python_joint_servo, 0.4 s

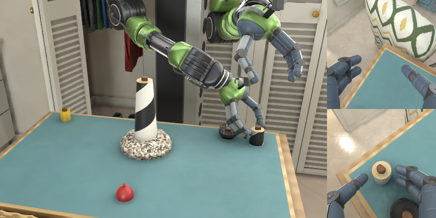R joints -59 20 60 55 -52 47, 359 378 52, 36 61 -70, 86 -51 0, 47, tips 0 -32 145, 12 32 146, -12 32 147. L joints 28 -1 127 36 -79 88, 542 410 273, 58 40 -71, 57 -82 0, 72, tips 0 45 145, 12 -44 147, -12 -44 147. Torso joints 674. Base. Camera 1209 408 499, -85 -29 -43, -32 95 0
right.servo_j([-1.027, 0.353, 1.054, 0.968, -0.902, 0.826])
right.gripper.move(0.047)
right.move_thumb(0.000, -0.032, 0.145)
right.move_index(0.012, 0.032, 0.146)
right.move_middle(-0.012, 0.032, 0.147)
left.servo_j([0.492, -0.026, 2.212, 0.629, -1.384, 1.538])
left.gripper.move(0.072)
left.move_thumb(0.000, 0.045, 0.145)
left.move_index(0.012, -0.044, 0.147)
left.move_middle(-0.012, -0.044, 0.147)
torso.move(0.674)
base.move(0.000, 0.000, 0.000)

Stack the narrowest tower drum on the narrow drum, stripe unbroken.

right.servo_j([-1.026, 0.401, 0.948, 1.007, -0.870, 0.764])
right.gripper.move(0.034)
right.move_thumb(0.000, -0.026, 0.145)
right.move_index(0.012, 0.024, 0.146)
right.move_middle(-0.012, 0.024, 0.147)
left.servo_j([0.492, -0.026, 2.213, 0.629, -1.384, 1.538])
